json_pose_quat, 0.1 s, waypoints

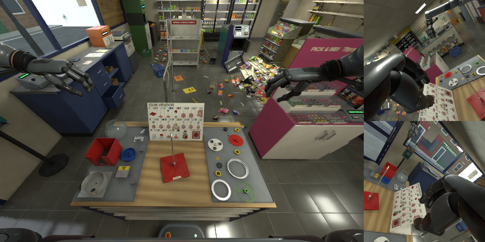R 533 -366 539, 13 30 -95, 35 88 33, 32, tips 17 23 124, 26 71 125, 6 71 124, -13 40 66. L 520 362 572, 9 -39 -91, -19 90 -40, 24, tips 17 -26 124, 25 -67 124, 6 -67 125, -13 -40 67. Base. Head 0 46. Camera 131 0 812, 70 0 -72, 0 -100 0
{"right": {"position": [0.533, -0.366, 0.539], "rotation": [0.037, 0.184, 0.969, 0.161], "gripper": 0.032, "thumb": [0.017, 0.023, 0.124], "index": [0.026, 0.071, 0.125], "middle": [0.006, 0.071, 0.124], "ring": [-0.013, 0.040, 0.066]}, "left": {"position": [0.520, 0.362, 0.572], "rotation": [0.023, -0.101, 0.973, -0.205], "gripper": 0.024, "thumb": [0.017, -0.026, 0.124], "index": [0.025, -0.067, 0.124], "middle": [0.006, -0.067, 0.125], "ring": [-0.013, -0.040, 0.067]}, "base": [0.000, 0.000, 0.000], "head": [0.000, 0.802]}

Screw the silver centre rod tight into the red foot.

{"right": {"position": [0.540, -0.368, 0.525], "rotation": [0.047, 0.222, 0.963, 0.143], "thumb": [0.017, 0.022, 0.124], "index": [0.026, 0.070, 0.125], "ring": [-0.013, 0.041, 0.067]}, "left": {"position": [0.521, 0.362, 0.571], "gripper": 0.025, "thumb": [0.017, -0.027, 0.124], "index": [0.026, -0.067, 0.124], "ring": [-0.013, -0.040, 0.066]}}
